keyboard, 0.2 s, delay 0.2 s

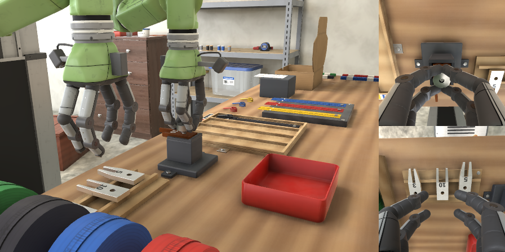R -136 177 521, 0 100 0, 47 0 88, 42, tips 18 -29 146, 18 29 147, -18 29 147, -18 -29 147. L -13 200 683, 0 100 0, -50 0 -86, 0, tips 19 6 144, 18 -6 144, -18 -8 145, -18 6 145. Base. Camera 289, 0 29 96, 100 1 0

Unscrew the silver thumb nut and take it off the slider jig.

L> d1 q24 middle 0 1 -1
